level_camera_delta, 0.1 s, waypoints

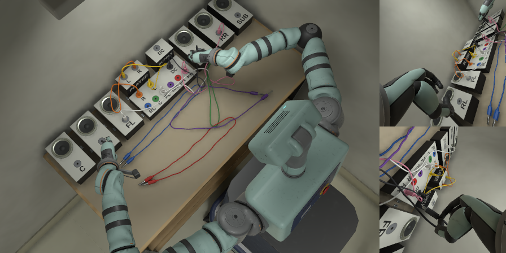R 22 1236 752, -18 60 78, -97 0 -23, 0, tips 14 32 91, 16 45 92, 5 38 52. L -264 1190 338, -8 97 24, 30 26 -92, 12, tips 14 -22 90, 14 -57 91, 6 -37 62. Base. Camera 1421, 0 94 34, 100 0 0

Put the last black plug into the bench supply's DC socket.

R480502537509496503500t501508496i501493496m500500500 L500500500t500500500i500500500m500500500 B500500500
